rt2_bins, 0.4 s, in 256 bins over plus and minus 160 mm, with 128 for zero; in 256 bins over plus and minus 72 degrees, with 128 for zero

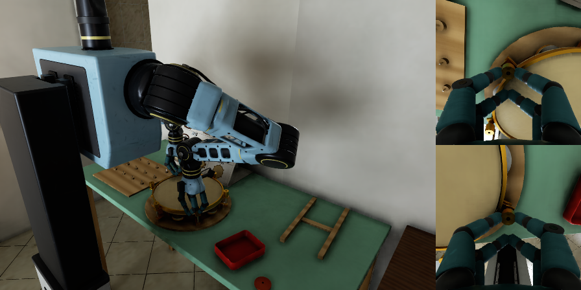R 275 -48 79, -1 0 -100, -11 -99 0, 13, tips 19 -15 130, 19 15 131, -19 5 127, -19 -5 127. L 423 204 79, 0 0 -100, 28 -96 0, 14, tips 18 15 130, 19 -15 130, -19 -6 127, -19 5 127. Base. Camera -268 -658 651, 68 62 -38, 67 -74 0

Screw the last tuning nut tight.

0 134 136 128 128 127 58 255 128 128 128 128 128 128 128 128 128 128 128 128 130 137 128 128 127 68 254 128 126 127 128 129 127 128 129 128 128 126 128 128 128 128
